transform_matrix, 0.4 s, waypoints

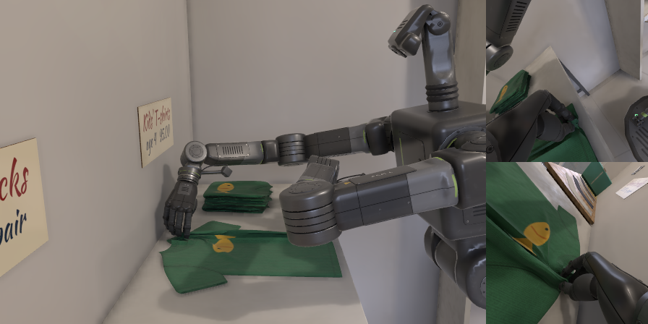R 663 -173 18, 17 0 -99, 6 100 1, 0, tips 19 43 124, 26 58 126, 4 47 126, -12 47 122, -28 49 109. L 287 -147 16, 0 0 -100, 7 100 0, 0, tips 15 -39 125, 23 -52 126, 7 -52 126, -12 -48 122, -28 -49 109. Base. Camera 487 998 459, 1 -98 -21, -100 0 -3
right matrix: -0.983 0.065 0.172 0.663 0.065 0.998 -0.005 -0.173 -0.172 0.006 -0.985 0.018; gripper: 0.000; thumb: 0.019 0.043 0.124; index: 0.026 0.058 0.126; middle: 0.004 0.047 0.126; ring: -0.012 0.047 0.122; little: -0.028 0.049 0.109
left matrix: -0.998 0.070 0.003 0.287 0.070 0.998 -0.002 -0.147 -0.003 -0.002 -1.000 0.016; gripper: 0.000; thumb: 0.015 -0.039 0.125; index: 0.023 -0.052 0.126; middle: 0.007 -0.052 0.126; ring: -0.012 -0.048 0.122; little: -0.028 -0.049 0.109
base: 0.000 0.000 0.000

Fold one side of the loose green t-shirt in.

right matrix: -0.983 0.065 0.170 0.662 0.064 0.998 -0.011 -0.175 -0.171 0.000 -0.985 0.017; thumb: 0.021 0.081 0.102; index: 0.020 0.038 0.116; middle: 0.005 0.036 0.119; little: -0.028 0.050 0.109
left matrix: -0.998 0.070 0.002 0.286 0.070 0.998 0.001 -0.147 -0.002 0.001 -1.000 0.017; thumb: 0.021 -0.080 0.102; index: 0.018 -0.028 0.114; middle: 0.005 -0.040 0.120
